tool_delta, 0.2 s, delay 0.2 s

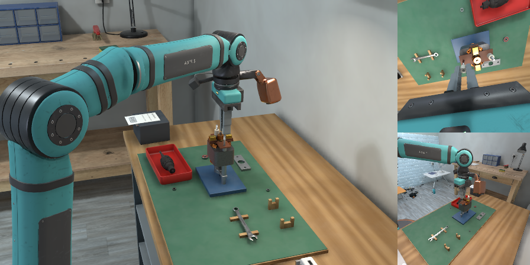R 70 526 1137, 0 100 -1, -27 1 96, 13. Camera 728, 0 43 90, 100 1 0

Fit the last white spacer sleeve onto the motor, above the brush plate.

R500499511500500500487
